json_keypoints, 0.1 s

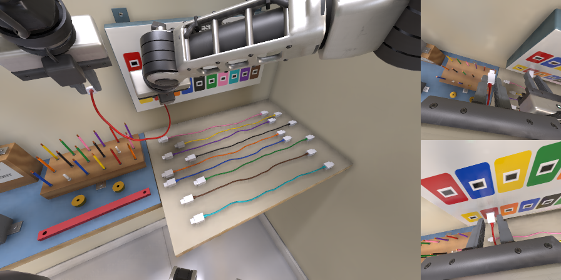R 492 206 174, 64 43 -64, 55 -83 0, 26. L 371 285 248, 47 35 -81, 60 -80 0, 15. Base. Head 9 46. Camera 120 13 396, 69 11 -71, 15 -99 0
{"right": {"points": [415.4, 155.0, 250.8, 479.8, 225.1, 174.3, 505.0, 187.0, 174.3]}, "left": {"points": [315.4, 242.8, 345.7, 381.8, 271.4, 248.4, 360.9, 299.0, 248.4]}, "base": [0.0, 0.0, 0.000], "head": [0.153, 0.796]}

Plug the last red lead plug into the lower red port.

{"right": {"points": [399.7, 145.0, 276.3, 464.2, 215.1, 199.8, 489.4, 177.0, 199.8]}, "left": {"points": [322.4, 240.2, 371.3, 385.3, 268.9, 272.7, 374.0, 285.5, 272.4]}, "base": [0.1, 0.1, 0.000], "head": [0.151, 0.793]}
